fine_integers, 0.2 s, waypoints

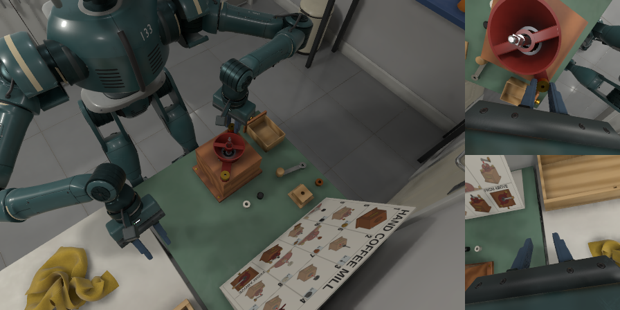R 533 -177 143, 56 6 -83, 10 -99 0, 40. L 352 172 142, 0 1 -100, -95 -31 0, 23. Base. Camera 731 -138 849, -37 31 -87, 58 81 4
53258,-17686,14338,-29716,-1559,-9103,4032,35186,17237,14225,-25402,18405,110,2346,0,0,0

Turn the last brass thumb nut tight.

53264,-17738,14328,-29709,-1555,-9102,4032,35190,17021,14225,-19815,24406,64,2090,-26,5,0
